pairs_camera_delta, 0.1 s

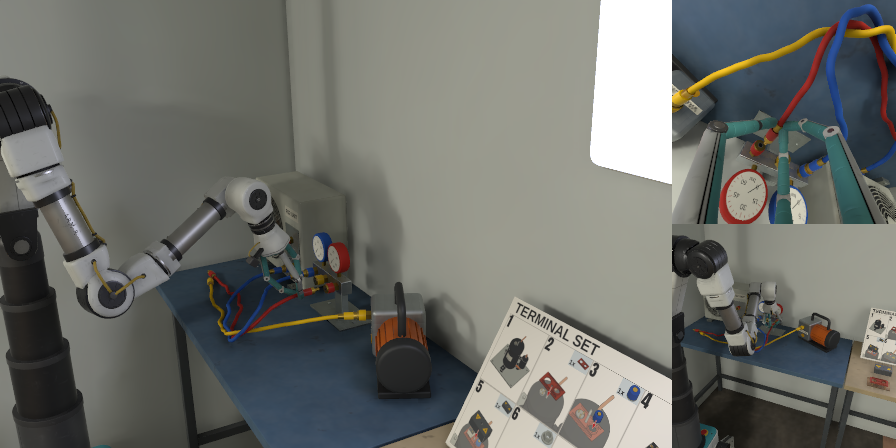R -95 166 1749, 34 78 53, -52 -31 80, 4, tips 0 -18 198, 3 2 199, -4 1 200. Base. Camera 815, -4 -95 -31

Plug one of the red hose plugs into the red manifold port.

position x=+6 y=+0 z=+1 rotation rx=+0.0 ry=+0.0 rz=+0.1 grip=+28 thumb thumb_x=+0 thumb_y=+21 thumb_z=-7 index index_x=-31 index_y=-17 index_z=-17 middle middle_x=+31 middle_y=-17 middle_z=-17 | base forward=+0 left=+0 turn_left=+0.0
